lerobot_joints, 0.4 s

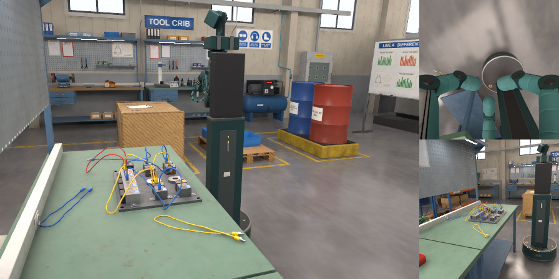R joints 6 27 119 30 -113 154, 492 5 1074, 0 0 -100, -77 -64 0, 27, tips 0 -22 137, 19 11 137, -19 11 136. Torso joints 760. Base. Camera -2058 795 1414, 92 -32 -24, -33 -94 2
{"j1.pos": 6.1, "j2.pos": 27.0, "j3.pos": 119.4, "j4.pos": 30.0, "j5.pos": -113.1, "j6.pos": 154.2, "grip.pos": 19, "thumb_x.pos": 0.0, "thumb_y.pos": -22.1, "thumb_z.pos": 136.6, "index_x.pos": 19.1, "index_y.pos": 11.0, "index_z.pos": 136.8, "middle_x.pos": -18.8, "middle_y.pos": 10.9, "middle_z.pos": 136.5, "t1.pos": 760.4, "forward.pos": 0.0, "left.pos": 0.0, "turn_left.pos": 0.0}

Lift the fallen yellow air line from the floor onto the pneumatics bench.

{"j1.pos": 5.9, "j2.pos": 27.1, "j3.pos": 119.2, "j4.pos": 29.8, "j5.pos": -113.0, "j6.pos": 154.1, "grip.pos": 19, "thumb_x.pos": 0.0, "thumb_y.pos": -22.1, "thumb_z.pos": 136.6, "index_x.pos": 19.2, "index_y.pos": 11.2, "index_z.pos": 136.8, "middle_x.pos": -19.2, "middle_y.pos": 10.6, "middle_z.pos": 136.6, "t1.pos": 760.4, "forward.pos": 81.2, "left.pos": 8.2, "turn_left.pos": 12.1}
